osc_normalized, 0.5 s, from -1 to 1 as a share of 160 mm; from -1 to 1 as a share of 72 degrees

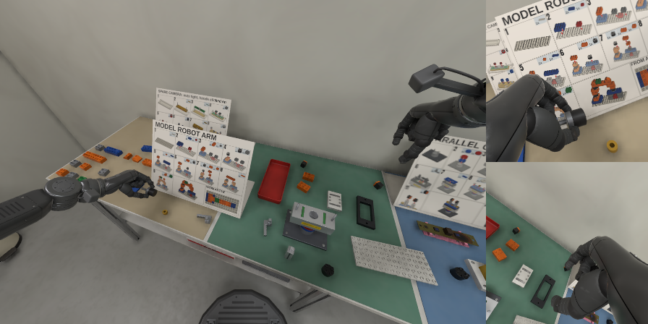R 371 -358 1215, 0 0 -100, 94 -34 0, 30, tips 15 16 124, 15 78 126, 7 43 74, -10 40 66, -22 39 59. L 449 350 945, 11 -45 -88, -91 32 -28, 12, tips 15 -27 124, 15 -64 125, 7 -44 64, -10 -41 57, -22 -40 52. Base. Head 0 45. Camera 73 1 1470, 71 0 -71, 0 -100 0

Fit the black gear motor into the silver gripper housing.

[-0.002, -0.002, 0.000, 0.000, 0.000, 0.000, 0.37, 0.000, 0.000, 0.000, 0.000, 0.000, 0.000, 0.000, 0.000, 0.000, 0.000, 0.000, 0.000, 0.000, 0.000, 0.000, -0.102, -0.566, 0.542, 0.226, -0.324, -0.291, 1.00, 0.000, 0.000, 0.000, 0.000, 0.000, 0.000, 0.000, -0.006, -0.004, 0.001, -0.006, -0.008, 0.000, 0.000, 0.000, 0.000, 0.000, 0.000, 0.000, 0.000]
